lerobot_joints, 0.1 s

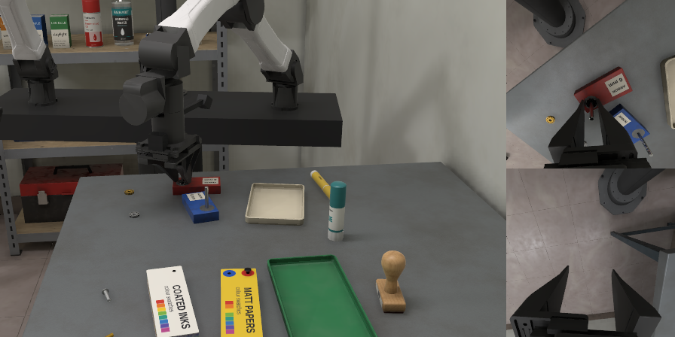R joints -1 28 92 61 89 3, 399 -304 879, -1 1 -100, 7 100 1, 75. L joints 25 52 63 65 90 7, 448 112 830, 0 0 -100, 31 95 0, 24. Camera 1525 306 1282, -93 -5 -37, -6 100 0
{"right_j1.pos": -1.3, "right_j2.pos": 27.8, "right_j3.pos": 92.3, "right_j4.pos": 60.5, "right_j5.pos": 89.4, "right_j6.pos": 2.8, "right_grip.pos": 100, "left_j1.pos": 25.1, "left_j2.pos": 52.1, "left_j3.pos": 62.7, "left_j4.pos": 65.4, "left_j5.pos": 90.0, "left_j6.pos": 7.3, "left_grip.pos": 32}

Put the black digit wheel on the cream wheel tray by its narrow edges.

{"right_j1.pos": -1.3, "right_j2.pos": 27.8, "right_j3.pos": 92.3, "right_j4.pos": 60.5, "right_j5.pos": 89.4, "right_j6.pos": 2.8, "right_grip.pos": 100, "left_j1.pos": 25.1, "left_j2.pos": 52.1, "left_j3.pos": 62.7, "left_j4.pos": 65.4, "left_j5.pos": 90.0, "left_j6.pos": 7.3, "left_grip.pos": 26}
